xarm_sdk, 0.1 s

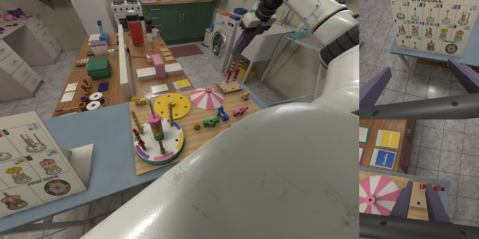R 479 -688 229, 36 -10 -93, -31 -95 -1, 29. L 234 420 351, 65 0 -76, 0 -100 0, 128. Base. Head -37 52. Camera 130 -46 497, 49 -38 -78, -61 -80 0
right.set_servo_cartesian([479.2, -687.8, 229.2, -179.1, -22.2, -18.3])
right.set_gripper_position(193)
left.set_servo_cartesian([233.7, 419.6, 351.1, 180.0, -40.2, -0.1])
left.set_gripper_position(850)
base.move(0.0, 0.0, 0.0)
head.move(-37.3, 51.6)

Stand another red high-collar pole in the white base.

right.set_servo_cartesian([486.6, -705.8, 211.2, -179.9, -22.9, -18.9])
left.set_servo_cartesian([233.8, 419.6, 351.0, 180.0, -40.2, -0.1])
head.move(-37.2, 51.6)
